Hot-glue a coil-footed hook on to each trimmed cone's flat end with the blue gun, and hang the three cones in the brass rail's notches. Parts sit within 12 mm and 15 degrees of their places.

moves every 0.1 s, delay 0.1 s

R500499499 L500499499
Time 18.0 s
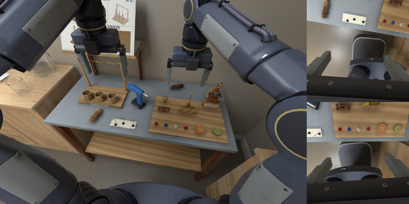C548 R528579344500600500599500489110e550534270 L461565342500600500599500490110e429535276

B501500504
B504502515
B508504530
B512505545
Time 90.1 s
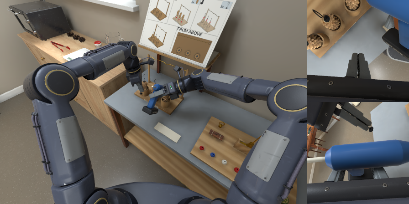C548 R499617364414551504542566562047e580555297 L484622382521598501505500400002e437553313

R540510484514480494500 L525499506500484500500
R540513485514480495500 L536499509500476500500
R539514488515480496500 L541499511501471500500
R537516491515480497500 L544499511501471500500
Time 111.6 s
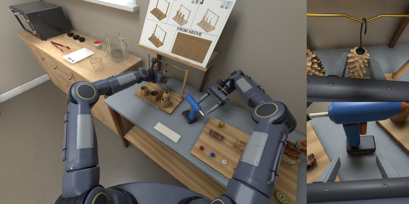C548 R570647371432568473463499593074e596590311 L522631428570542558564500423040e435585334

hold
hold
hold
hold
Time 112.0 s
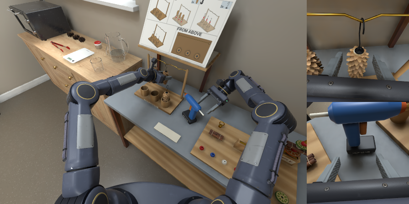C548 R570647371432568473463499593074e596590311 L522631428570542558564500423062e435585334

L489497489
L477496479
L470495471
L470495464500499500500
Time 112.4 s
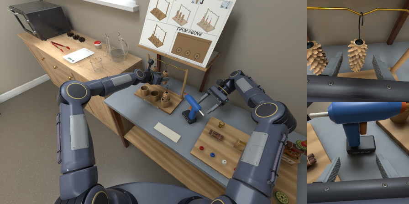C548 R570647371432568473463499593074e596590311 L516630423570542558564500423062e429582332

L474493454500497500500
L478492446500496500500
L488497442500495500500
L497504442500493500500e495472475
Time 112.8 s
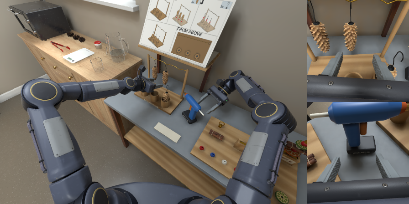C548 R570647371432568473463499593074e596590312 L506628403567542562568500427062e415571320

L512514453500492500500e512482492
L522521466499492500500
L522521480499493500500
L515516491500494500500
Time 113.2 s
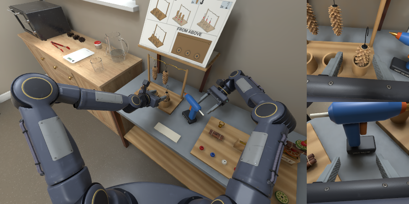C548 R570648371432568473463499593074e596590312 L511634385559542569576500435062e418563315

L507509497
hold
hold
hold
hold
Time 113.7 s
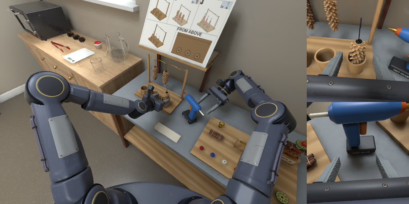C548 R570647371432568473463499593074e596590312 L514638384557542571578500438062e424564319

hold
L500499500
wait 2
L500499499
hold
L500499500
L504503506
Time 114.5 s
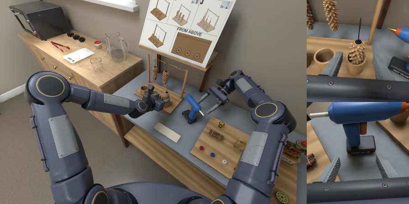C548 R570648371432568473463499593074e596590312 L514637384557542571578500438062e424564319

L509507511
L511508514
L511507514
L511507514
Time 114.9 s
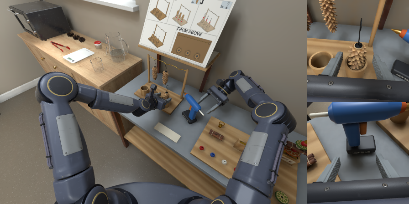C548 R570648371432568473463499593074e596590312 L518640389557542571578500438062e427567322

L509507512
L505504506
hold
hold
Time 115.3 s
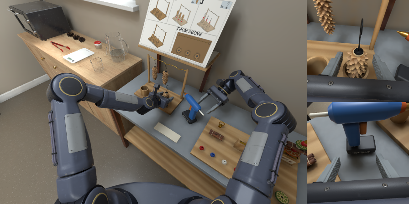C548 R569648371432568473463499593074e596590312 L521643393557542571578500438062e431570326

L499499499500500500471
hold
hold
hold
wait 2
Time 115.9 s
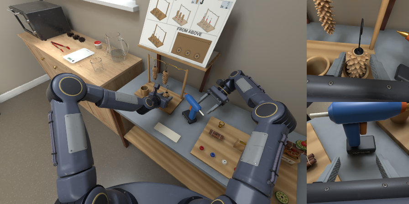C548 R570647371432568473463499593074e596590312 L521643393557542571578500438042e431570326

L500499499
hold
L500494499
L500484499500500500490
L500476499
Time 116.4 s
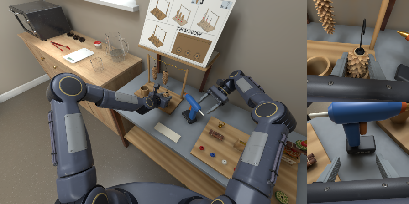C548 R570648371432568473463499593074e596590312 L521642393557542571578500438039e431570325

L500473499
L499475500
L499477499
L499483499
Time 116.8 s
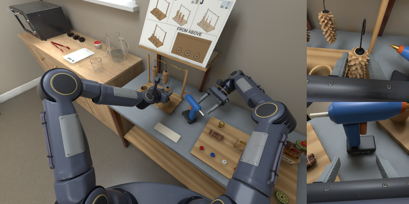C548 R570647371432568473463499593074e596590312 L521632393556542571578500438039e433561320

hold
hold
hold
hold
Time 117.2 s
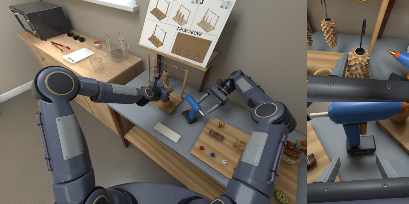C548 R570648371432568473463499593074e596590312 L521628393556542571578500438039e434558317

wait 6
L504499506
L509499513
L515500520e516509512
L518502524
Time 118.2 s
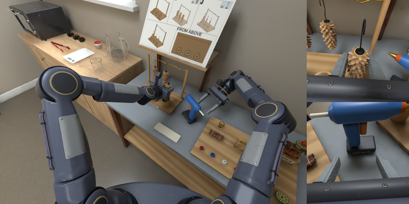C548 R570647371432568473463499593074e596590312 L523628396557542571578500438039e436559319

L519506525
L519509525
L517510522
L515509520
